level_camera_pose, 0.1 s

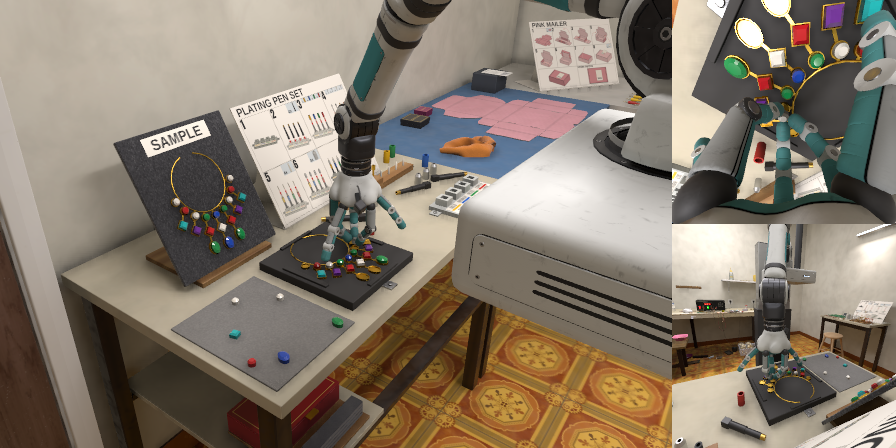R 41 578 1026, 0 100 0, -63 0 78, 11, tips 0 -14 147, 104 -34 136, 8 10 146, -9 10 147, -104 -34 137. Base. Camera 1371, 0 47 88, 100 0 0
R510645506500600500437500578011t500500500i500500500m500500500r500500500l500500500 B500500500

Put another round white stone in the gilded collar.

R510646507500600500437500578000t500503499m499498499r501499498
